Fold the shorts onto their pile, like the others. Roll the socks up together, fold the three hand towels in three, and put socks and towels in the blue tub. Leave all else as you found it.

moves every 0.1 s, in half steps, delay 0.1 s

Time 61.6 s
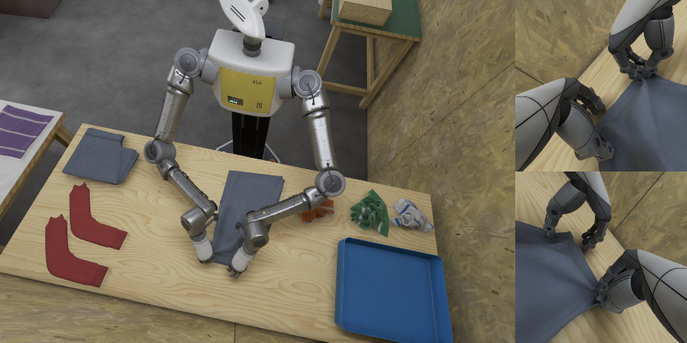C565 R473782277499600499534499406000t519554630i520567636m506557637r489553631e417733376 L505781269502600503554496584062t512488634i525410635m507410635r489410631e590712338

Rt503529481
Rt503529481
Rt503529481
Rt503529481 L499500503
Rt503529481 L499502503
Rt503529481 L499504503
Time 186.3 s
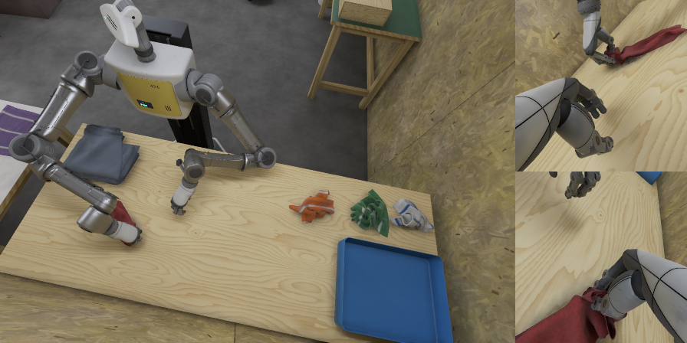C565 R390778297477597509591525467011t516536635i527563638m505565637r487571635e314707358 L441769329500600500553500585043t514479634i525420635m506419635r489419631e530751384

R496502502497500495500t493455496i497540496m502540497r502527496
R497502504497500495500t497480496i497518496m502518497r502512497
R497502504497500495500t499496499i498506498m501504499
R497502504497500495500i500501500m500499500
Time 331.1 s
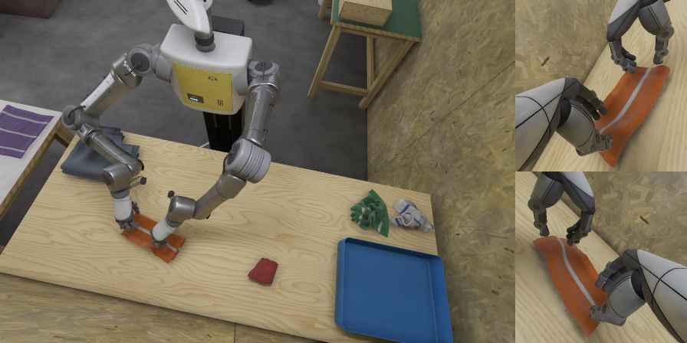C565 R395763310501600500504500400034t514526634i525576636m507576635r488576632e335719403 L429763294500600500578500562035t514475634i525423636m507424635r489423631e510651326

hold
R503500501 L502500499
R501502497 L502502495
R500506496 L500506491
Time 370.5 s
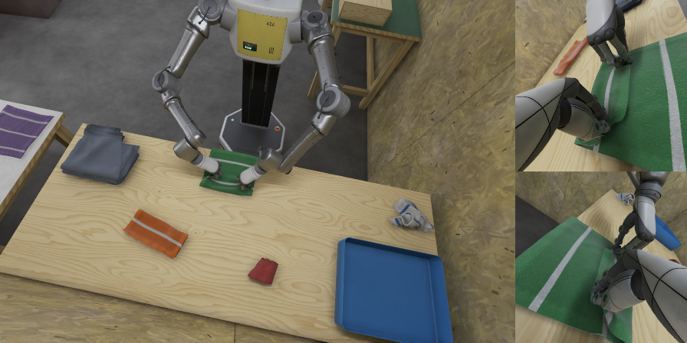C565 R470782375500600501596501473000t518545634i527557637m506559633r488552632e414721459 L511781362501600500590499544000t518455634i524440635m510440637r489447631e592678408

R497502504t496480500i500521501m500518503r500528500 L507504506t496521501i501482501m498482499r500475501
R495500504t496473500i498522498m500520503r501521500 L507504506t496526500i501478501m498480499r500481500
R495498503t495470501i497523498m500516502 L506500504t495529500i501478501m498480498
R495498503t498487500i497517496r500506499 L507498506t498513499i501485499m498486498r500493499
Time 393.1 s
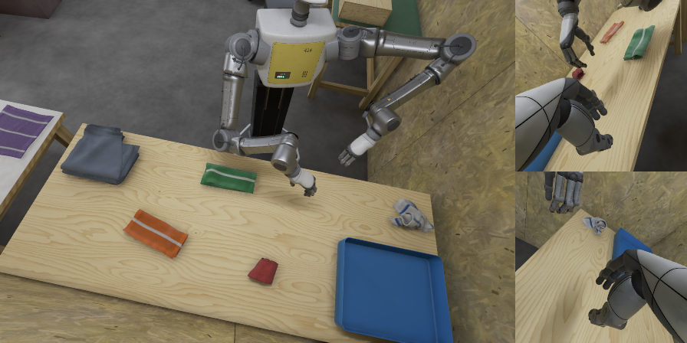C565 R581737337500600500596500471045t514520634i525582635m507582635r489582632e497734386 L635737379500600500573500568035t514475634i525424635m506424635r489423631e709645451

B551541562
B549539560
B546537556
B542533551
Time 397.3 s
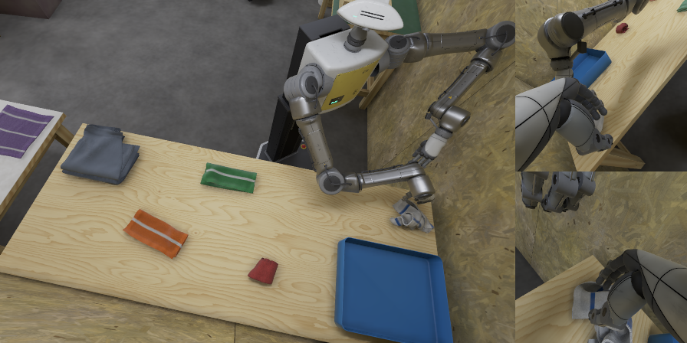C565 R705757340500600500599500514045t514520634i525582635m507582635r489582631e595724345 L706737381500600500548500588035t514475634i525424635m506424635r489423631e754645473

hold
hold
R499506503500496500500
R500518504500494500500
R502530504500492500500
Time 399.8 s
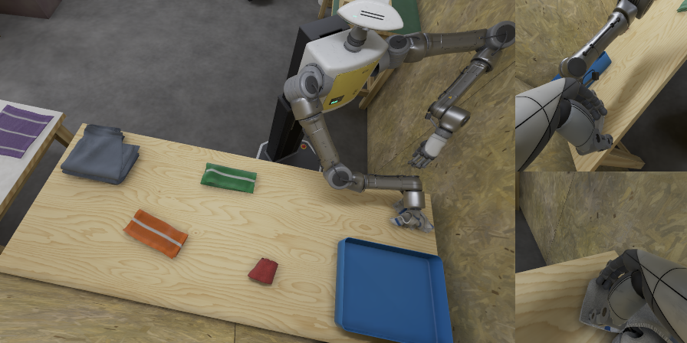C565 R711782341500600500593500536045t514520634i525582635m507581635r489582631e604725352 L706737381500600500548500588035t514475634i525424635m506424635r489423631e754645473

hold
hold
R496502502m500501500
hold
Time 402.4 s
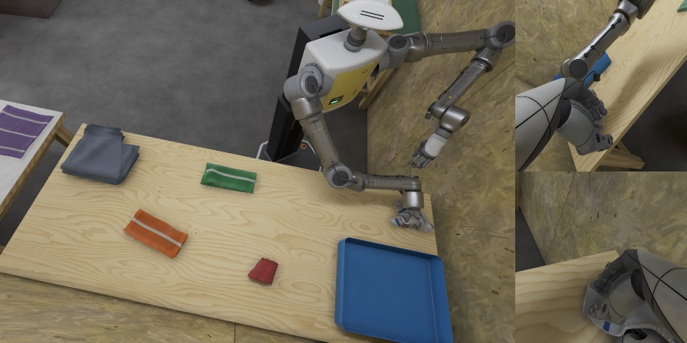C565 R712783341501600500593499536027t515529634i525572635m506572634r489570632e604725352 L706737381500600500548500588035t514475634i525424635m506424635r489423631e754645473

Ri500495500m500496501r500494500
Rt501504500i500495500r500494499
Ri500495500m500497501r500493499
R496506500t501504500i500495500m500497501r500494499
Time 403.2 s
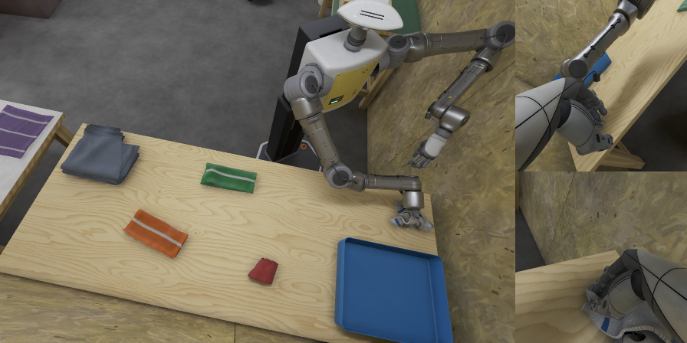C565 R712783341501600500593499536008t516536634i525560636m506561634r489558632e605725352 L706737381500600500548500588035t514475634i525424635m506424635r489423631e754645473

Rt501506500i500493499m500497501r500494500
Rt501507500m500497501
Rt501504500i500494499m500496501
R494504501t501505499i499497499m500501500r500499499
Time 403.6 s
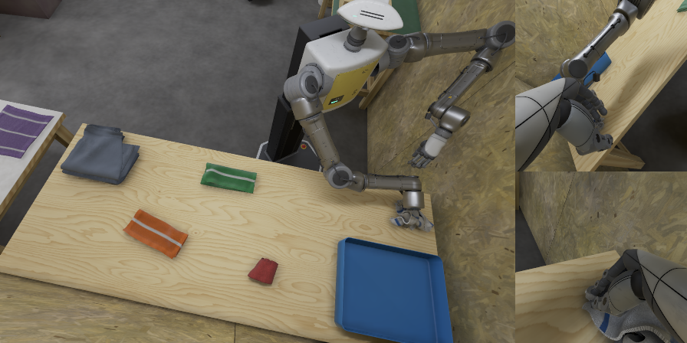C565 R712783341501600500593499536002t516538636i526556636m506557635r489552632e605725352 L706737381500600500548500588035t514475634i525424635m506424635r489423631e754645473

Rt503521493i496489496m500496498
R496504500t505538483i494481491m500491495
Rt508551471i492473485m499486493
R496504500t507550472m499486493
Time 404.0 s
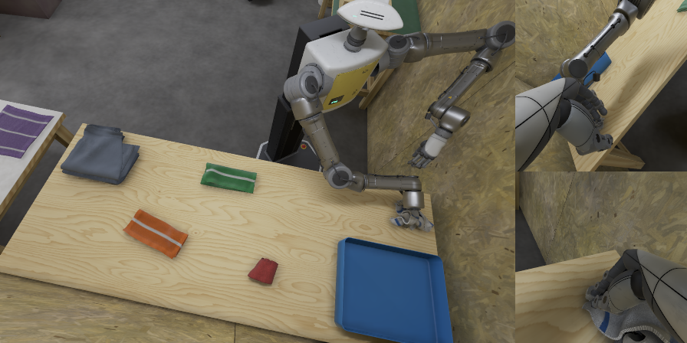C565 R712783341500600500593500536000t517540635i525554636m506557635r489551631e605725352 L706737381500600500548500588035t514475634i525424635m506424635r489423631e754645473

Rt507548472
R498504501t507547472
Rt507547472
Rt507547472
Rt507547472
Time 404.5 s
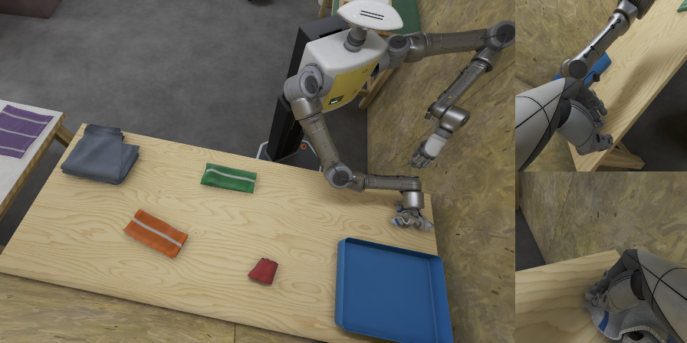C565 R712783341500600500593500536000t517542635i526555636m506556634r489551631e605725353 L706737381500600500548500588035t514475634i525424635m506424635r489423631e754645473

R499504503t507547472
Rt507547472
R499504503t507547472
R499504503t507547472
Rt507547472
R499504503t507547472
Rt507547472
R499504503t507547472
Rt507547472
Rt507547472
Rt507547472
Rt507547472
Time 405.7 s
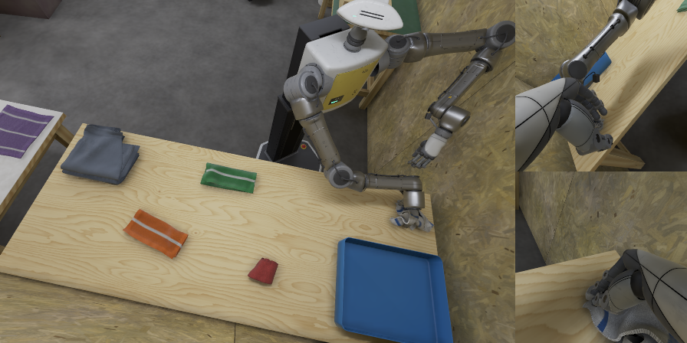C565 R712783341500600500593500536000t517542635i526555636m506556634r489551631e606725353 L706737381500600500548500588035t514475634i525424635m506424635r489423631e754645473

Rt507547472
Rt507547472
Rt507547472
Rt507547472
Rt507547472
Rt507547472
Rt507547472
R496498502t507547472
R492484502500504500500t507547472
R485466501501508502500t507547472
R473446499501508502500t507547472
R466434498500508500500t507547472
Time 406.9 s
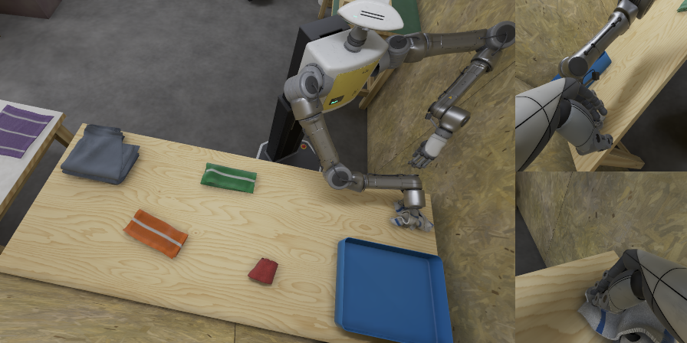C565 R711780341500600500594500533000t517542635i526555636m506556635r489551631e603725351 L706737381500600500548500588035t514475634i525424635m506424635r489423631e754645473

R461432496500510500500t507547472
R459434497500512500500t507547472
R456436496500512500500t507547472
R454438495501510502500t507547472
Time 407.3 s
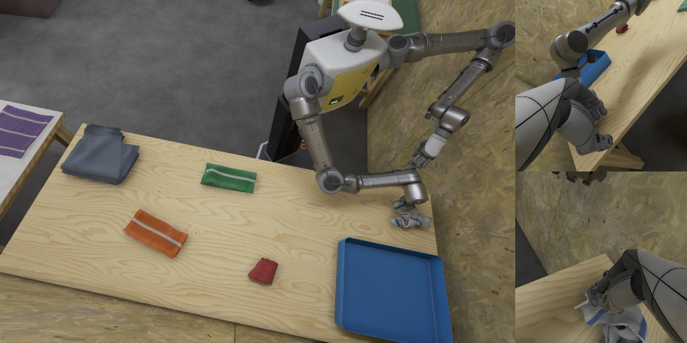C565 R704766341500600500596500526000t517542635i526555636m506556635r489551631e594726346 L706737381500600500548500588035t514475634i525424635m506424635r489423631e754645473

R451440494503508501500t507547472
R451440494503508501500t507547472
R449440495500508500500t507547472
R451440494500508500500t507547472
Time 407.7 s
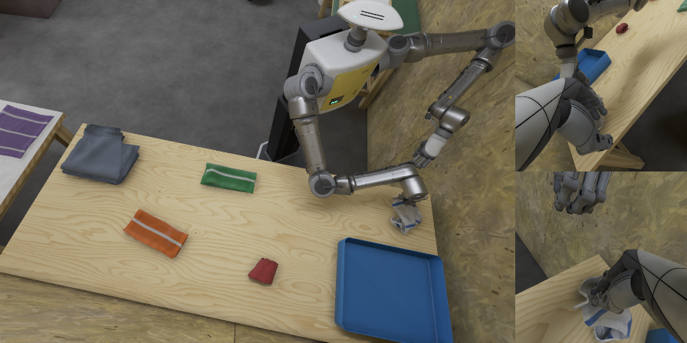C565 R694753339500600500598500519000t517542635i526555636m506556635r489551631e585725341 L706737381500600500548500588035t514475634i525424635m506424635r489423631e754645473

R451442494501508502500t507547472
R454446495501506502500t507547472
R463456496501504502500t507547472
R474470497t507547472
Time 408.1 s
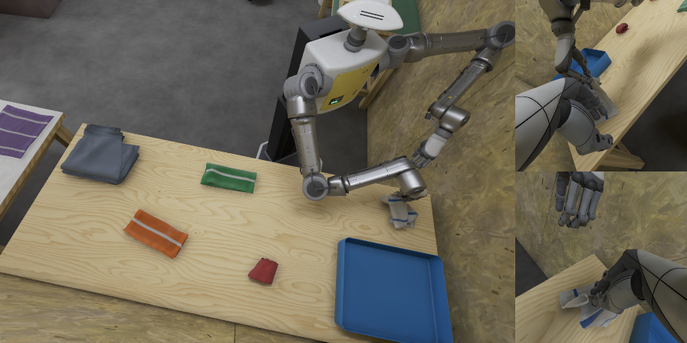C565 R684741338500600500599500514000t517542635i526555636m506556635r489551631e578722337 L706737381500600500548500588035t514475634i525424635m506424635r489423631e754645473

R487484500t507547472
Rt507547472
Rt507547472
Rt507547472
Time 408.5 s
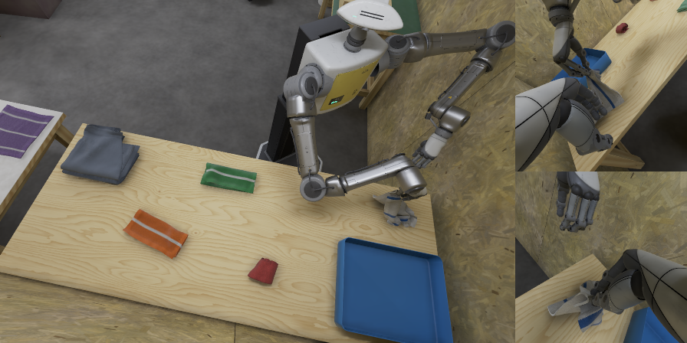C565 R681737338500600500599500513000t517542635i526555636m506556635r489551631e576721336 L706737381500600500548500588035t514475634i525424635m506424635r489423631e754645473

Rt507547472
Rt507547472
Rt507547472
Rt507547472
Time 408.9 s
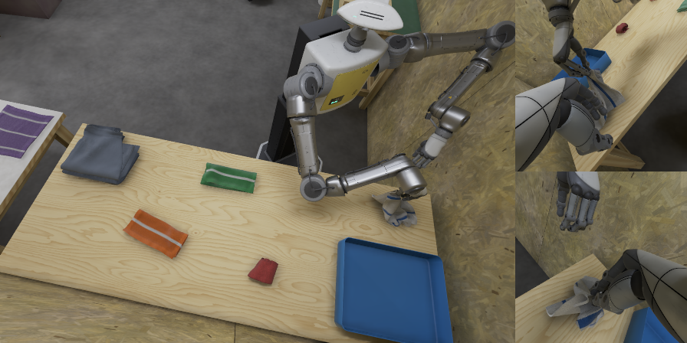C565 R681737338499600500599501513000t517542635i526555636m506556635r489551631e576721336 L706737381500600500548500588035t514475634i525424635m506424635r489423631e754645473

Rt507547472
Rt507547472
Rt507547472
Rt507547472
Rt507547472
Rt507547472
Rt507547472
R493488499499502498500t507547472
R488472499498502496500t507547472
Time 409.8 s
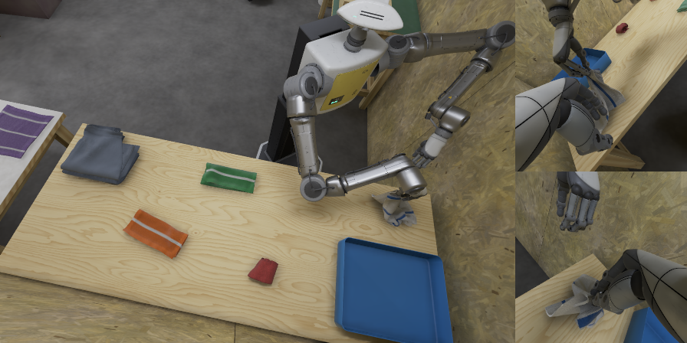C565 R681738338499600500599501513000t517542635i526555636m506556635r489551631e576721336 L706737381500600500548500588035t514475634i525424635m506424635r489423631e754645473

R479452497497502495500t507547472
R473436495497504495500t507547472
R470428492497504495500t507547472
R469426490497504495500t507547472
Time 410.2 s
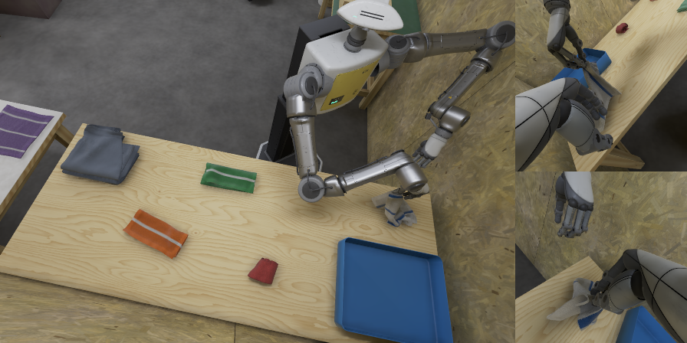C565 R678729337503600499599498511000t517542635i526555636m506556635r489551631e573718334 L706737381500600500548500588035t514475634i525424635m506424635r489423631e754645473

R469426490497504493500t507547472
R471426489497504493500t507547472
R470426488498504492500t507547472
R469426486498504492500t507547472
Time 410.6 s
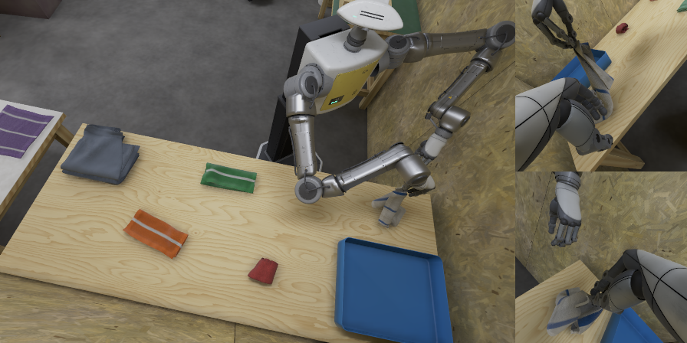C565 R671711334508600496599492508000t517542635i526555636m506556635r489551631e569710329 L706737381500600500548500588035t514475634i525424635m506424635r489423631e754645473

R469428486497504493500t507546472
R471428485497504493500t507546472
R472428482497504493500t507546473
R471428481497502493500t507546473
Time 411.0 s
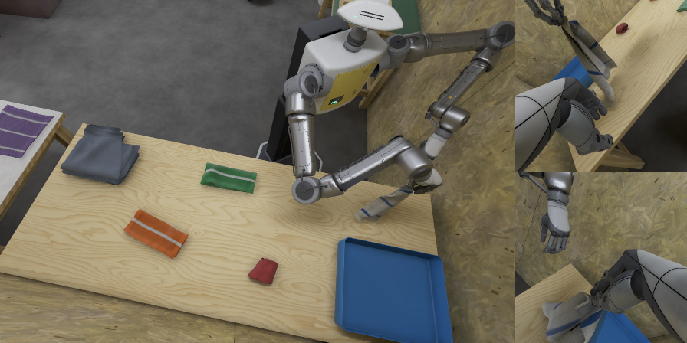C565 R666698331513599493599487506000t517542635i526555636m506556635r489551631e566705326 L706737381500600500548500588035t514475634i525424635m506424635r489423631e754645473

R472430478497502495500t507546473e492468488
R471430476497502495500t507546473
R472430473497502493500t507546473
R471430472497502493500t507546473
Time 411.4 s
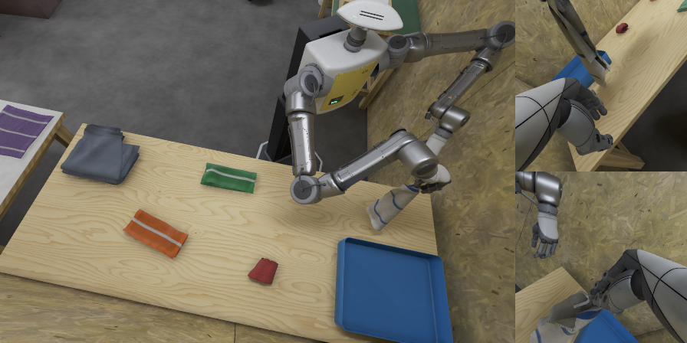C565 R660681325519598491598482504000t517542635i526555636m506556635r489551631e562695323 L706737381500600500548500588035t514475634i525424635m506424635r489423631e754645473

R476442476498502492500t507546473
R480456481497502495500t507546473
R488476488t507546473
R494488496t507546473
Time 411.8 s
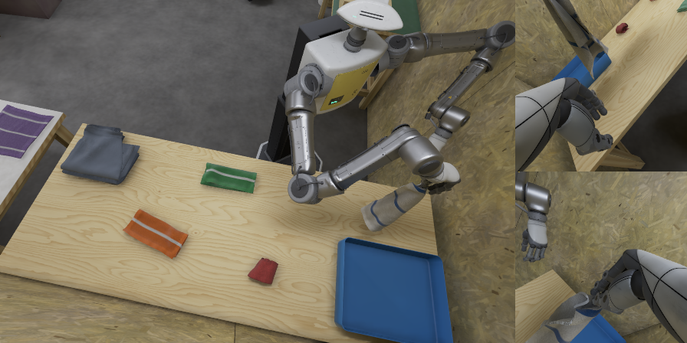C565 R657671320523597489597477503000t517543635i526555636m506556635r489551631e560691322 L706737381500600500548500588035t514475634i525424635m506424635r489423631e754645473

Rt507546473
Rt507546473
Rt507546473
Rt507546473 B499500499
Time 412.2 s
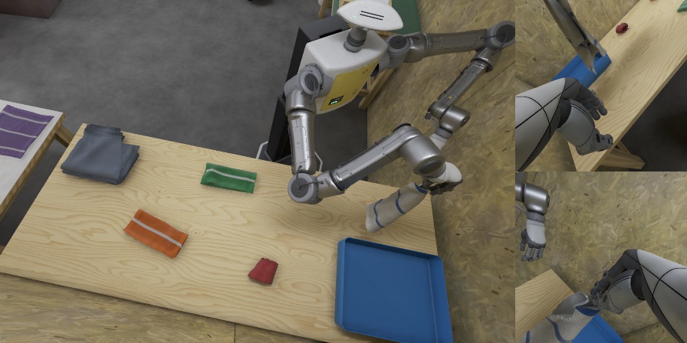C565 R656670319523597489597477503000t517543635i526555636m506556635r489551631e560690321 L706737381500600500548500588035t514475634i525424635m506424635r489423631e754645473

Rt507546473 B496502493
Rt507546473 B490504481
Rt507546473 B482508467
R494496507499500498500t507546473 B475511456
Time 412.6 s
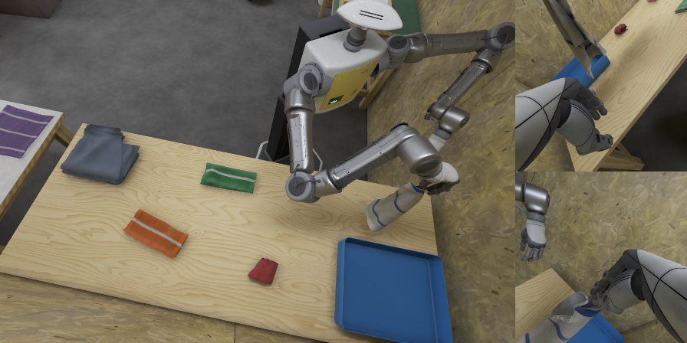C565 R653670320522597488597478501000t517543635i526555636m506556635r489551631e557690324 L704737380500600500550500586035t514475634i525424635m506424635r489423631e753645471

Rt507546473 B469514446
Rt507546473 B464516437
Rt507546473 B461518429
Rt507546473 B459519425
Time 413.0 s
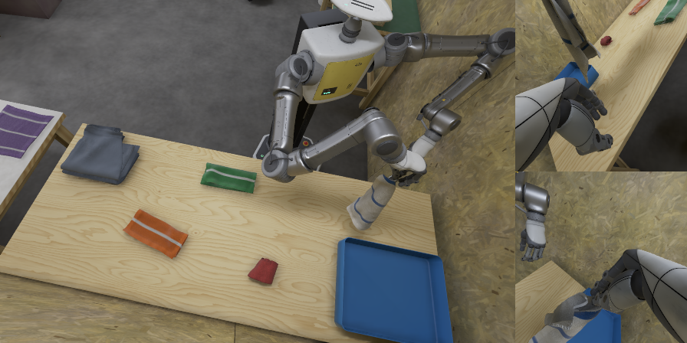C565 R628670327521597485596477486000t517543635i526555636m506556635r489551631e535690346 L689737379500600500563500578035t514475634i525424635m506424635r489423631e752645461

Rt507546473 B458520422
Rt507546473 B458520423
Rt507546473 B459519425
R501498502t507546473 B462517430
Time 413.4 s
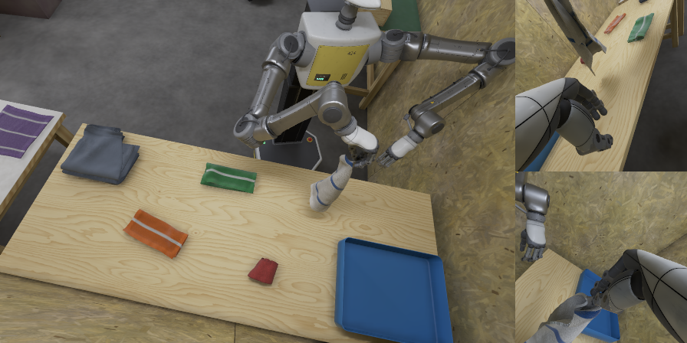C565 R596670343517597480591477465000t517543635i526555636m506556635r489551631e509690383 L667737380500600500579500561035t514475634i525424635m506424635r489423631e747645446

Rt507546473 B466515437
Rt507546473 B470513447
Rt507546473 B476511457
Rt507546473 B483508469
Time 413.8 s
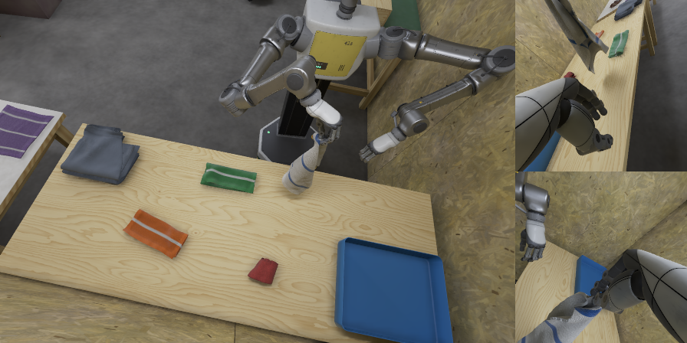C565 R573670362513597477582477448000t517543635i526555636m506556635r489551631e495690418 L649737386500600500589500546035t514475634i525424635m506424635r489423631e740645434

Rt507546473 B490504482
Rt507546473
Rt507546473
Rt507546473
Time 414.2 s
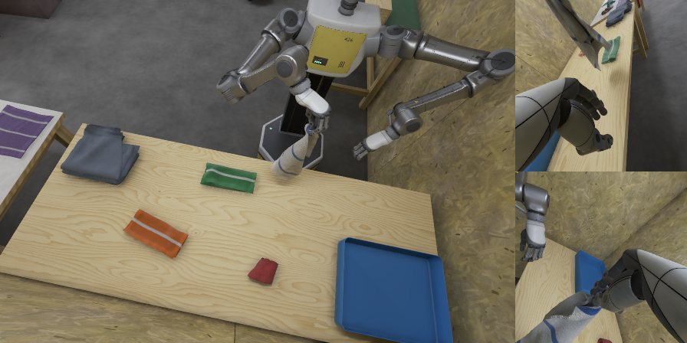C565 R567670370511597477579477443000t517543635i526555636m506556635r489551631e492690430 L644737388500600500592500540035t514475634i525424635m506424635r489423631e737645431

Rt507546473
Rt507546473
Rt507546473
Rt507546473
